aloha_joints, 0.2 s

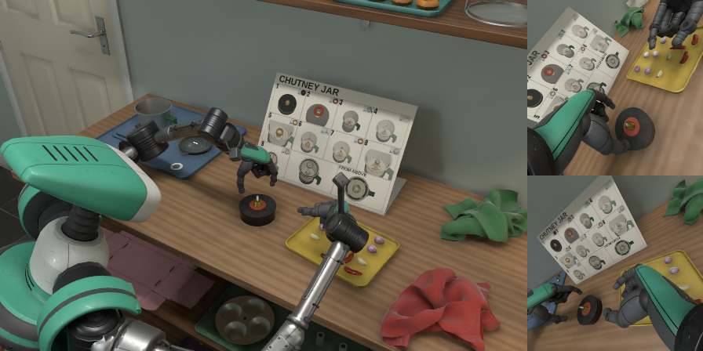R joints 107 48 -52 81 115 -70 50, 663 -116 125, -31 86 -41, 94 21 -28, 25, tips 15 19 124, 15 75 125, 7 43 74, -10 40 66, -21 39 60. L joints 122 30 -62 101 66 -102 57, 605 57 96, -1 1 -100, -100 8 1, 46, tips 15 -5 124, 16 -89 125, 6 -43 77, -10 -41 66, -21 -39 60. Torso joints 37. Base. Camera 160 -889 878, 36 73 -58, 90 -44 0
[2.124, 0.527, -1.084, 1.759, 1.154, -1.784, 0.996, 0.48, 0.015, -0.005, 0.124, 0.016, -0.089, 0.125, 0.006, -0.043, 0.077, -0.010, -0.041, 0.066, -0.021, -0.039, 0.060, 1.860, 0.833, -0.916, 1.408, 2.003, -1.216, 0.874, 0.27, 0.015, 0.019, 0.124, 0.015, 0.075, 0.125, 0.007, 0.043, 0.074, -0.010, 0.040, 0.066, -0.021, 0.039, 0.060, 0.037, 0.000, 0.000, 0.000]

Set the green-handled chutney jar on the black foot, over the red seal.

[2.123, 0.528, -1.084, 1.759, 1.154, -1.784, 0.996, 0.81, 0.015, 0.010, 0.124, 0.021, -0.101, 0.126, 0.005, -0.081, 0.121, -0.010, -0.041, 0.066, -0.021, -0.039, 0.060, 1.860, 0.833, -0.916, 1.408, 2.003, -1.216, 0.874, 0.27, 0.015, 0.019, 0.124, 0.015, 0.075, 0.125, 0.007, 0.043, 0.074, -0.010, 0.041, 0.066, -0.022, 0.040, 0.059, 0.037, 0.000, 0.000, 0.000]
